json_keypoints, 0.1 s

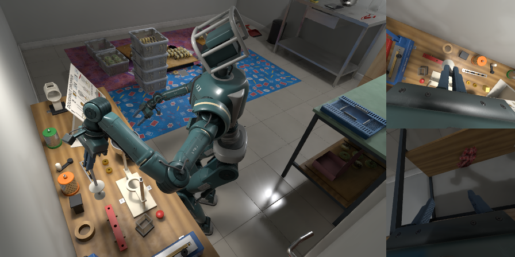R 542 -187 681, 57 48 -66, -65 76 0, 80. L 399 531 1130, 20 27 -94, 80 -60 0, 9. Base. Camera 15 971 1790, 9 -73 -68, -98 -19 8
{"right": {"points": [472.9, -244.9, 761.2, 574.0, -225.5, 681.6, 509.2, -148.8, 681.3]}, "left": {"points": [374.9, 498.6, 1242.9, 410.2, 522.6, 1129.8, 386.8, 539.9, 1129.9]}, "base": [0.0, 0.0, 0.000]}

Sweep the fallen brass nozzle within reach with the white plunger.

{"right": {"points": [473.0, -244.7, 761.0, 574.1, -225.3, 681.5, 509.3, -148.6, 681.3]}, "left": {"points": [361.6, 482.3, 1263.9, 396.7, 504.8, 1150.9, 381.7, 518.4, 1150.8]}}
